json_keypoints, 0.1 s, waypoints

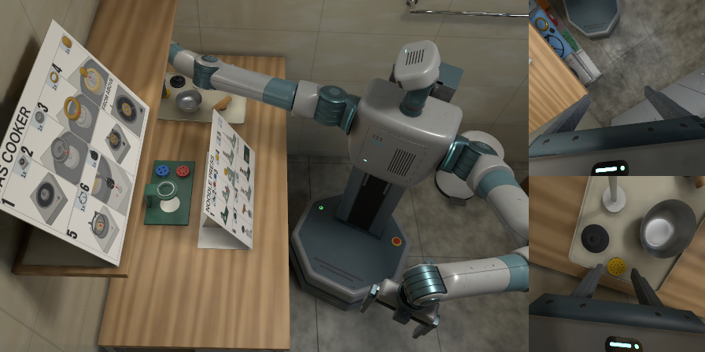R 32 -978 55, 0 1 -100, 79 62 0, 67. L 646 161 347, 0 0 -100, 0 100 0, 128. Base. Camera 1101 -14 1505, -50 -22 -84, -45 89 4
{"right": {"points": [32.6, -978.4, 174.9, -2.1, -1004.7, 54.9, 66.7, -950.9, 55.0]}, "left": {"points": [646.3, 160.5, 466.8, 645.9, 234.6, 346.8, 646.1, 86.6, 346.8]}, "base": [0.0, 0.0, 0.000]}

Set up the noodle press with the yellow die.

{"right": {"points": [32.3, -978.8, 153.7, -2.2, -1005.4, 33.7, 66.3, -951.2, 33.8]}, "left": {"points": [646.0, 159.9, 467.0, 645.9, 233.8, 346.9, 645.9, 85.8, 347.1]}, "base": [0.5, 0.3, 0.001]}
